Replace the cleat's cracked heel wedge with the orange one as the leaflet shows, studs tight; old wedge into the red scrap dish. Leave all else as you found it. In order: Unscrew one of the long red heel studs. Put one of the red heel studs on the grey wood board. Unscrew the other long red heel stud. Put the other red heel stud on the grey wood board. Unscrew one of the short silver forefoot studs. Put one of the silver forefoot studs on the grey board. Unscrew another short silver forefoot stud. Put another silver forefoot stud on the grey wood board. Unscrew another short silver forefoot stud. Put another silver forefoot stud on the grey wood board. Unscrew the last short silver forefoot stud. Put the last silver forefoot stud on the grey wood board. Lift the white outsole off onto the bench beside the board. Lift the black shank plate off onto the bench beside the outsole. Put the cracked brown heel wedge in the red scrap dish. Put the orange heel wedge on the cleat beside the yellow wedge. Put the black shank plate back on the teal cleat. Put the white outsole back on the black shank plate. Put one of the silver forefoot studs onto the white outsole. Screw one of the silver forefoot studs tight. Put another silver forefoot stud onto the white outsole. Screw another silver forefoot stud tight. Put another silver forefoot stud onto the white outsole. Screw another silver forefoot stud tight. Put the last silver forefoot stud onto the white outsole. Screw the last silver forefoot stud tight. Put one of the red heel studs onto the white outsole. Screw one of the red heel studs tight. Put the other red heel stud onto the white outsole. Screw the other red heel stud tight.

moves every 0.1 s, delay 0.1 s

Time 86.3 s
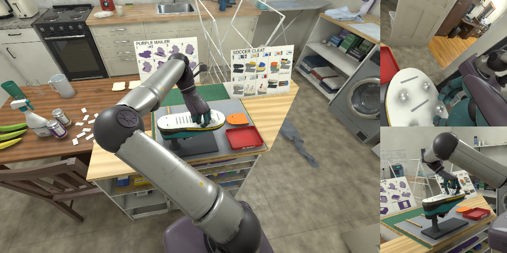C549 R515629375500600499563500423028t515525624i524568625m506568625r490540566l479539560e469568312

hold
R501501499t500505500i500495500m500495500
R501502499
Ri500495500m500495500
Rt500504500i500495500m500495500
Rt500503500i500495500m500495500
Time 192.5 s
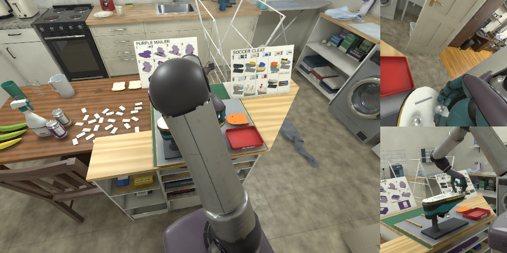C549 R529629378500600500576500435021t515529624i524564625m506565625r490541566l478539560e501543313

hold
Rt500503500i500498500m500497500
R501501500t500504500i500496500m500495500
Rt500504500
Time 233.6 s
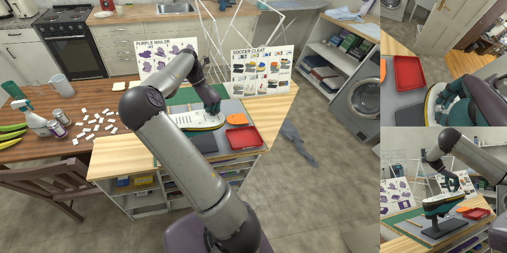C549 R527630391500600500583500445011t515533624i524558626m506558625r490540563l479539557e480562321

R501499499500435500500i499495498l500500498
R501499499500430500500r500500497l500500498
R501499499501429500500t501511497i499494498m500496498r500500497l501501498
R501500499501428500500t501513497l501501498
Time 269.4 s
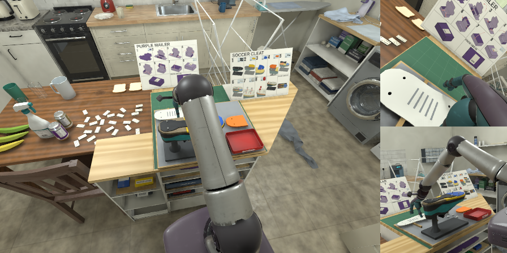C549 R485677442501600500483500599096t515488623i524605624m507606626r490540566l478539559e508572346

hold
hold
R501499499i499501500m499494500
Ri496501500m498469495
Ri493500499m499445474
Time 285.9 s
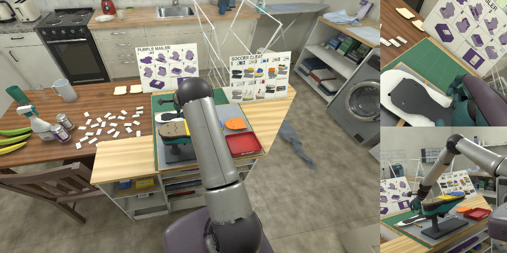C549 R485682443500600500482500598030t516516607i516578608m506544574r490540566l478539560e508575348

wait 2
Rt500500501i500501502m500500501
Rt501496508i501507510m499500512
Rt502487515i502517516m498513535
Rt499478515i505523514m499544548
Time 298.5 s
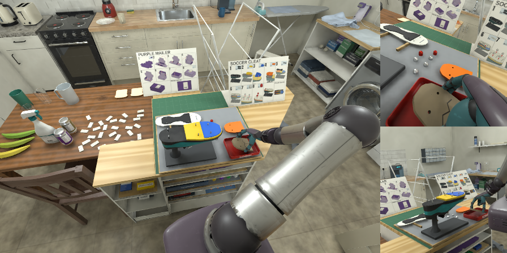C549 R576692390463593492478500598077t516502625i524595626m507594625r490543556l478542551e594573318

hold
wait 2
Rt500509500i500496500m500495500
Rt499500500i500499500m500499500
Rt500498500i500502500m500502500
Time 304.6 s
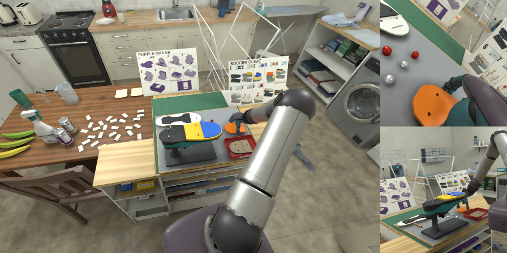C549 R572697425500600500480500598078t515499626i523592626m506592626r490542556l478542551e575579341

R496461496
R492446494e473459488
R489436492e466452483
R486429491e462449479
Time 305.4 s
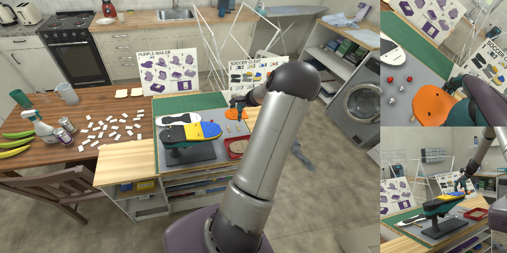C549 R566661421500600500480500598078t515499626i523592626m506592626r490542556l478542551e559554331

R461443477e460464464
R451456471
R443469468
R438482465
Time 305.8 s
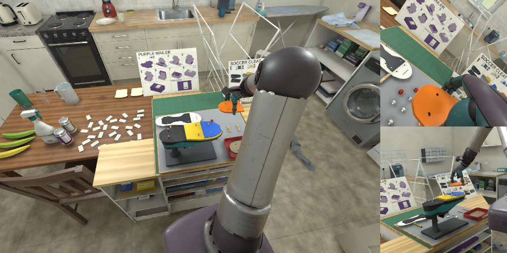C549 R553643414500600500480500598078t515499626i523592626m506592626r490542556l478542551e546542319

R435491465
R435496464
R434498464
R434499464
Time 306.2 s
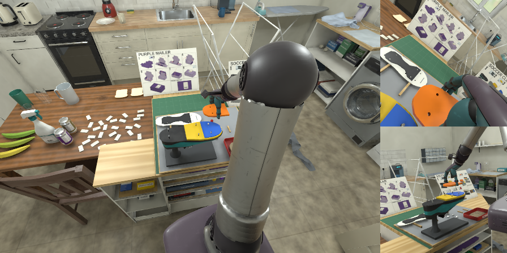C549 R532640403500600500480500598078t515499626i523592626m506592626r490542556l478542551e536535308

R434499464
R435499464
R435499464
R435500463
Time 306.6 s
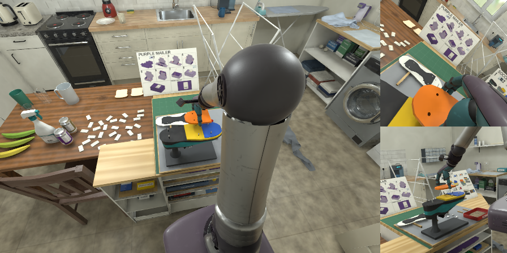C549 R511640392500600500480500598078t515499626i523592626m506592626r490542556l478542551e526532299

R436500464e474498475
R443504468e476500481
R454508475
R471513484
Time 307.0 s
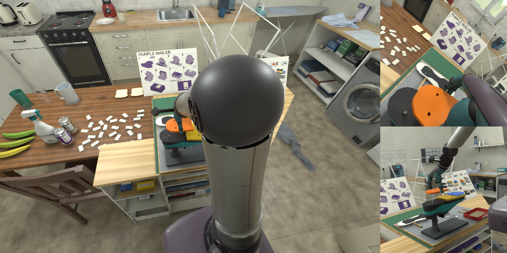C549 R491641381500600500480500598078t515499626i523592626m506592626r490542556l478542551e517531291

R485516491
R496513496
hold
R501502499
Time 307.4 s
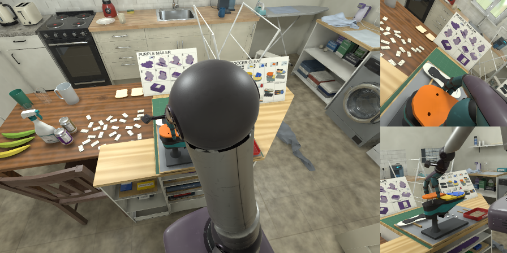C549 R485646378500600500480500598078t515499626i523592626m506592626r490542556l478542551e511532291

hold
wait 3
R503499499
hold
hold
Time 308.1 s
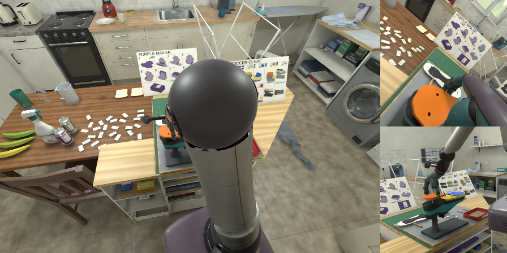C549 R485646378500600500480500598078t515499626i523592626m506592626r490542556l478542551e511532291

hold
hold
R501501501
R501502502501501500500
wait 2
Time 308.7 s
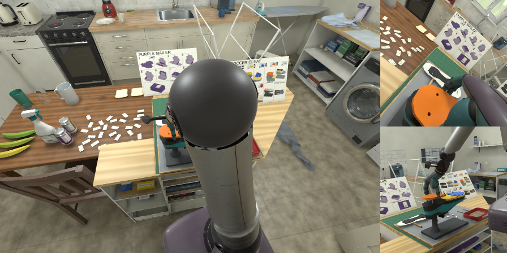C549 R485647379500600500481500598078t515499626i523592626m506592626r490542556l478542551e510533292

hold
R501499500
Rt499515501r500501500
hold
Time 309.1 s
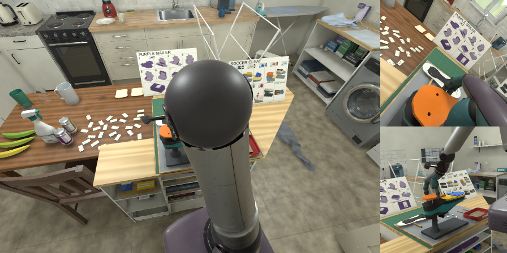C549 R485647379500600501481499598078t515499626i523592626m506592626r490542556l478542551e510533292

R501500499
Rt500517501i500491500m500490499
R501501499
R502502499
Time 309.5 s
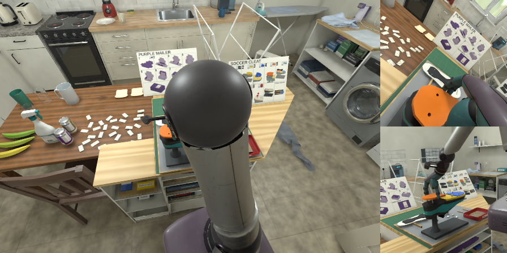C549 R485647379500600501481499598078t514499625i523591626m506592626r490543556l478542551e510533292

R502503499e501504499
R502503499e501505499
R501504499t502518501e501506498
R501504499e500506499
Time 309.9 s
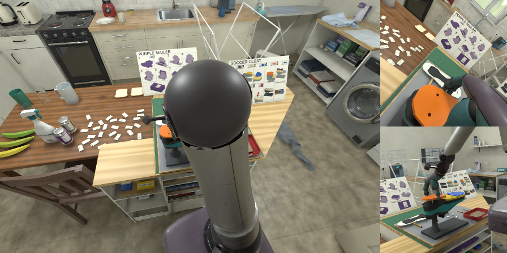C549 R485647379500600501481499598078t514499625i523591626m506591625r490543556l478542551e510533292

R501505499e500506500
R501505499e500506500
R501505499e500506500
R501506499e500507500
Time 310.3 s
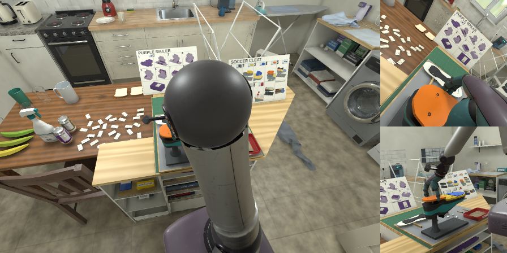C549 R485647379500600501481499598078t515499625i523591626m506591625r490543556l478542551e510532292

R501506499e500507500
R502506499e500506500
R502504499e500505500
R502504499e500505500
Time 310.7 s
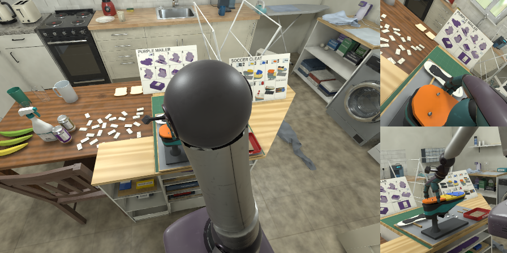C549 R485647379500600501481499598078t515499625i523591626m506591625r490543556l478542551e510532292

R501503499e500504500
R501503499e500504500
hold
hold
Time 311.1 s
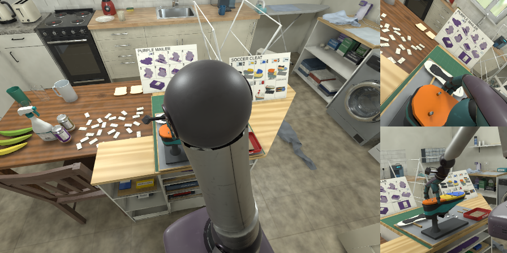C549 R485647379500600501481499598078t515499625i523591626m506591625r490543556l478542551e510533292

hold
Rt500515502i499493501m500492500
Rt500506501i500497500m500497500
Rt500499500i500501500m500501500
Rt500497500i500503500m500503500
Rt500496499i500505500m500505500
Rt500493499i500509500m500511500r500498503l501498502
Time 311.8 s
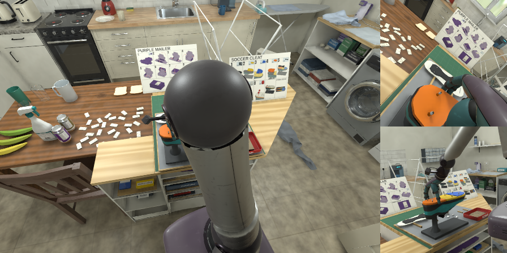C549 R485647379500600501481499598083t515496625i523594626m507594626r490543556l478542551e510533292

Rt500495499m500509500r500497504l500499503
Rt500498500m500505500r500498507l501498506
Ri500501500l500499504
Rr500500504
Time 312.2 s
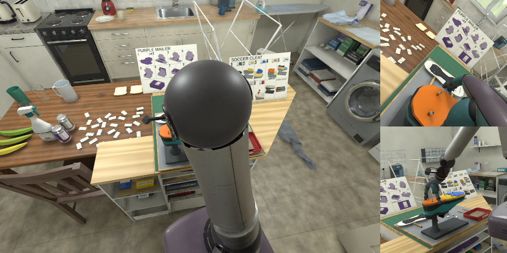C549 R485647379500600501481499598096t515491624i524602625m507603626r490540562l479540555e510533292

Rr500500502l500500502
Rt500499500r500500502
Rr500500502
R502495499l500500501
R502489499
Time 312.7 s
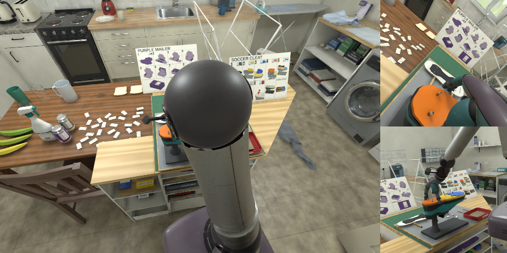C549 R485647379500600501481499598096t515491624i523602626m507603626r490540566l478540558e510533292

R501481500
R501474500l501499501
R501474499
R502477499
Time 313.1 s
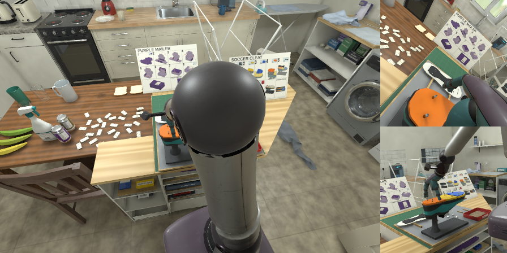C549 R485640379500600501481499598096t515491624i523602626m507603626r490540566l479539559e513531288

R502485499499500500500
hold
R501496499
R501498499
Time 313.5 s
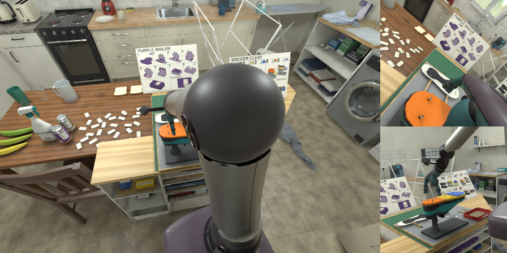C549 R485636379500600500481500598096t515491624i523602626m507603626r490540566l479539560e515530286

hold
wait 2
Rt500499500i498502499m499490500
Rt500498500i495503499m498464490
Rt500498499i493504498m499447467
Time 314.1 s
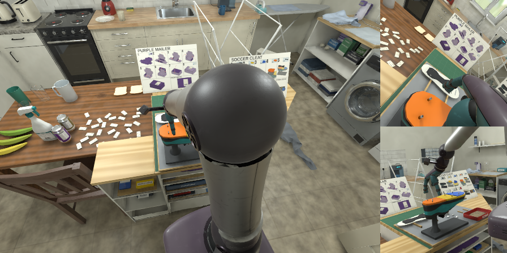C549 R485636379500600500481500598096t515491624i523602626m506601626r490540566l479539560e516530286

Rt500498499i494504498m501454453
Rm502477461
hold
Rt500499500m500499493
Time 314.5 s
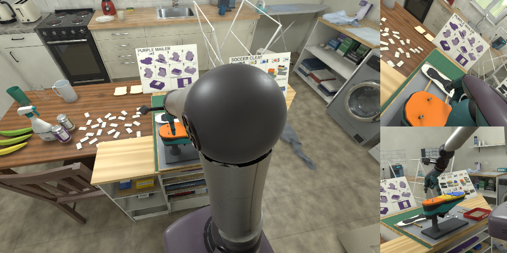C549 R485636379500600500481500598070t515489623i516602625m506545582r490540566l479539560e516530286

hold
R501500501t500513502i500493501
R501500508t500517500i499488500
R501499518t500515499i500490500
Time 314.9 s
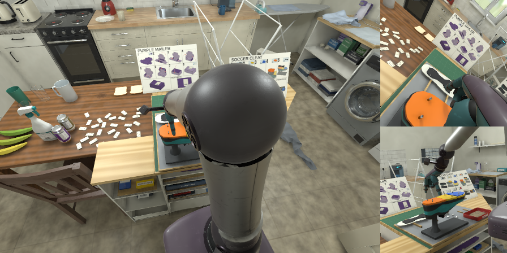C549 R485636379500600500481500598067t515490624i515600625m506544575r490540566l479539560e515530286

R502499534t500510493
R502499548t500510487i500493489
R502500560t501510485i501489483
R502500567t500504491i501490483
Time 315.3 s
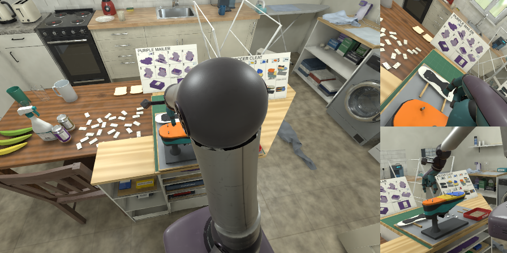C549 R485636391500600500481500598038t515511615i515584621m506544575r490540566l479539560e512533297

R502502571t500503494i500498492
R502505572501501501500t500502499i499501502
R502513571t501507498i500497502m500500498r500500498l500501499
R502523567t500502501i501496498m500500499r500500499
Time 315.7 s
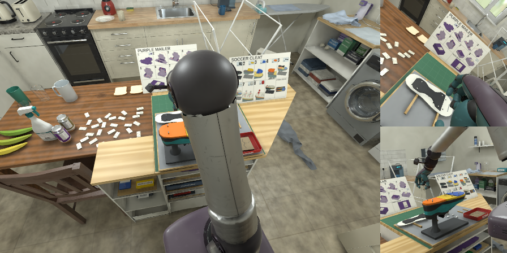C549 R485636411500600500481501598031t516515607i515579609m506544575r490540566l479539560e509539310

R502536560t500505500i502492495m500500497r500500498l500500498
R502547551t500497500i500502498m500500501r500500501l500499501
R502558539t500497499
R501565528
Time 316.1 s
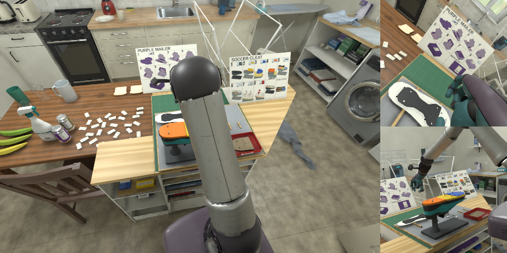C549 R486646431500600499482501598024t516520608i517573607m506544572r490540565l479539558e507551329

R500569520
R500570516
R500566512
R501559509
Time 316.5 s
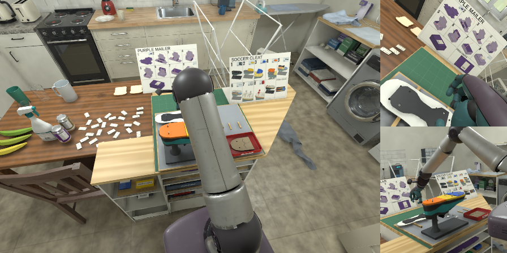C549 R486668440500600500482500598030t516516607i516578608m506544574r490540566l479539560e506565342

R501546505
R501533502
hold
R501508499
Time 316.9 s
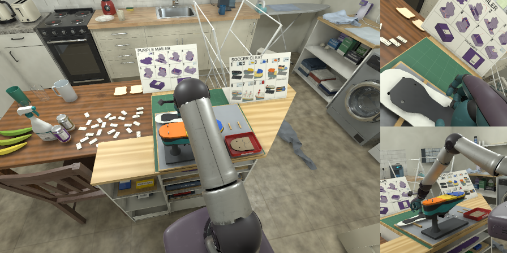C549 R486685442500600500482500598030t516516607i516578608m506544574r490540566l479539560e506576348

hold
hold
hold
R501500499
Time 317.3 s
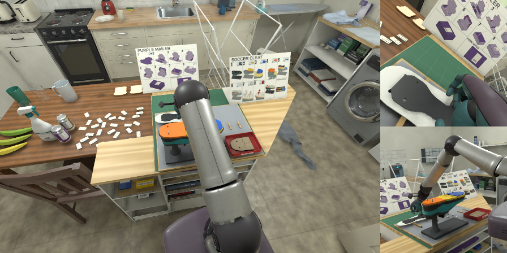C549 R486687442500600500482500598030t516516607i516578608m506544574r490540566l479539560e506578349

R501506499
R501512499
R500515499
R500514499
R501509498
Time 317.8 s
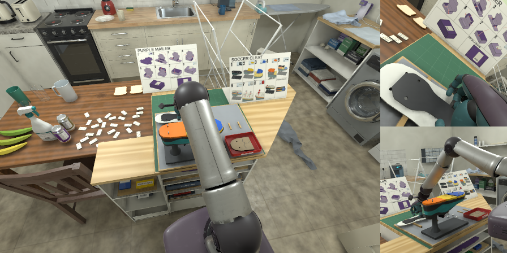C549 R486690442500600500482500598030t516516607i516578608m506544574r490540566l479539560e506580350

hold
R501501499
R501500499
hold
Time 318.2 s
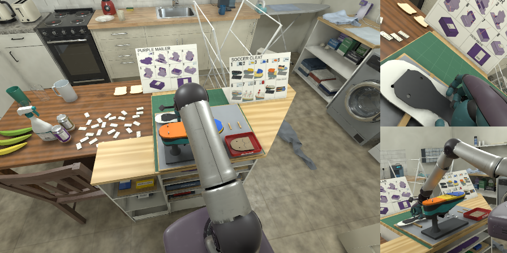C549 R486693442500600500482500598030t516516607i516578608m506544574r490540566l479539560e506581351

hold
hold
hold
R501500499
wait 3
Rt500505500i500496500
hold
R501501500i501495500
Rt501503500i501495500
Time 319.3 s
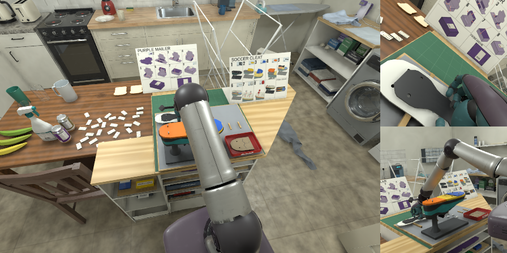C549 R486693442500600500482499598024t516520607i516575608m506544574r490540566l479539560e506582351

R501500499i501495500
Ri501495500
Rt500500499i500497499
Rt500507498i501492497m500500497r500500498l500501498
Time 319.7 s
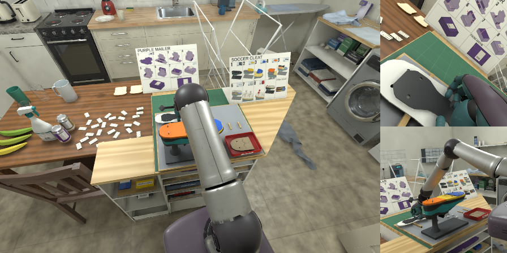C549 R486693442500600501482499598022t517521607i517572608m506544574r490540566l479539560e506582351

Rt501514495i502487494r500500497l501500497
Rt501515495i503486494m500500497l501500497
Rt501517495i503484494m500500497r500500497l501501497
Rm500500497r500500497l501500497
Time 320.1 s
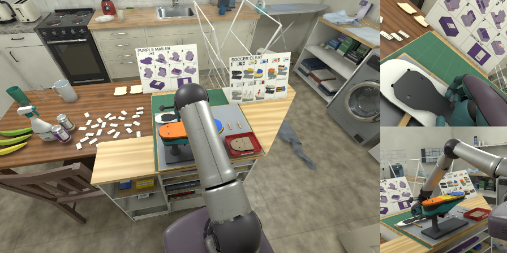C549 R486693442500600500482500598021t517521607i517571607m506544571r490540563l479539557e506582351

Rm500500497l500500498
Rt501517494i502484493m500500497r500500497l500500498
hold
Rm500500497r500501497l500501498
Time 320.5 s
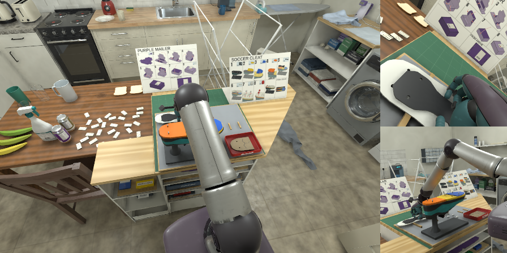C549 R486693442500600500482500598021t517521607i517571608m506544567r491540560l479539554e506582351

hold
Rm500500497l500501498
R501498499m500501498r499501499
R501494499
R501488499
R501475499500500500500m500500499r500501499l500501499
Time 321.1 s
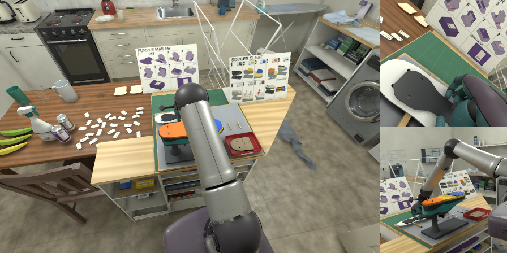C549 R486693442500600500482500598022t517521607i517571608m506545563r490541557l479541551e506581351

R501463498
R501448497
R501437495
R502430494
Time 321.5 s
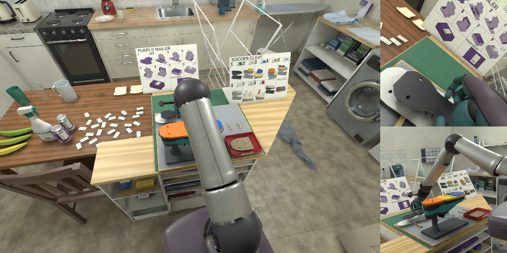C549 R486683442500600500482500598022t517521607i517570608m506545563r490542556l478542551e506575347

R502427492
R503427490
R504428485
R506434474
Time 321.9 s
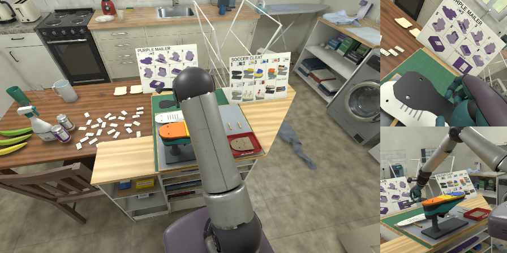C549 R486657439500600501482499598022t517521607i517570608m506545562r490542556l478542551e508558336

R508441462
R511455448
R513468439499499500500
R514482432
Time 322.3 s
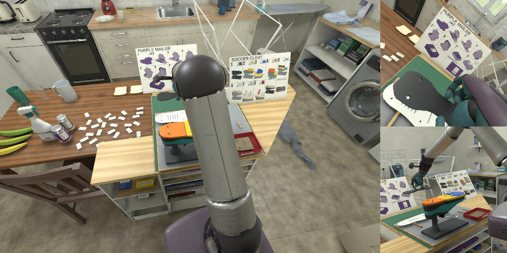C549 R488640429500600501482499598022t517521607i517570608m506545562r490542556l478542551e510547325

R514491429
R515497428
R515499427
R515500428
